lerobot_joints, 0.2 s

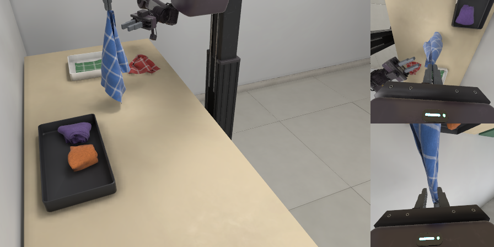R joints 21 37 -98 134 67 -16 2, 370 34 334, 87 50 0, -50 87 0, 26. L joints 136 31 -114 107 -71 39 77, 445 88 442, 0 -14 -99, 100 0 0, 2. Torso joints 846. Base. Camera 634 1334 803, -30 -74 -60, -93 37 0
{"right_j1.pos": 21.1, "right_j2.pos": 37.5, "right_j3.pos": -98.0, "right_j4.pos": 133.8, "right_j5.pos": 67.1, "right_j6.pos": -16.2, "right_j7.pos": 2.2, "right_grip.pos": 23, "left_j1.pos": 135.9, "left_j2.pos": 30.8, "left_j3.pos": -113.8, "left_j4.pos": 107.0, "left_j5.pos": -71.2, "left_j6.pos": 39.5, "left_j7.pos": 76.7, "left_grip.pos": 2, "t1.pos": 846.3, "forward.pos": 0.0, "left.pos": 0.0, "turn_left.pos": 0.0}

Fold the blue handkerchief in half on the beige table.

{"right_j1.pos": 21.1, "right_j2.pos": 37.2, "right_j3.pos": -98.0, "right_j4.pos": 133.8, "right_j5.pos": 67.4, "right_j6.pos": -16.3, "right_j7.pos": 2.1, "right_grip.pos": 23, "left_j1.pos": 135.8, "left_j2.pos": 30.8, "left_j3.pos": -113.8, "left_j4.pos": 107.0, "left_j5.pos": -71.2, "left_j6.pos": 39.4, "left_j7.pos": 76.7, "left_grip.pos": 3, "t1.pos": 846.9, "forward.pos": 0.0, "left.pos": 0.2, "turn_left.pos": 0.0}
